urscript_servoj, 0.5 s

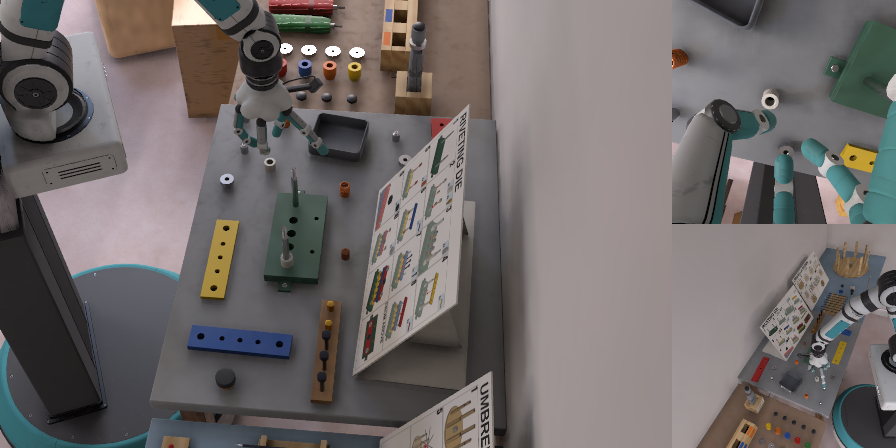R joints 7 16 133 -1 32 143, 434 -45 108, -1 -1 -100, -86 -52 1, 33, tips 0 -25 146, 113 -37 129, 15 20 147, -15 20 147, -113 -37 129. Torso joints 686. Base. Camera 191 -1216 1346, 19 59 -79, 95 -31 0
servoj([0.1169, 0.2710, 2.3169, -0.0138, 0.5602, 2.4945])
rq_move(201)
set_thumb([0.000, -0.025, 0.146])
set_index([0.113, -0.037, 0.129])
set_middle([0.015, 0.020, 0.147])
set_ring([-0.015, 0.020, 0.147])
set_little([-0.113, -0.037, 0.129])
set_torso([0.686])
set_base([0.000, 0.000, 0.0000])

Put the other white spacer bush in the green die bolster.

servoj([0.0771, 0.4354, 2.3066, 0.0019, 0.4014, 2.5258])
set_index([0.112, -0.037, 0.129])
set_middle([0.014, 0.019, 0.146])
set_little([-0.112, -0.037, 0.129])
set_base([0.000, 0.000, 0.0001])
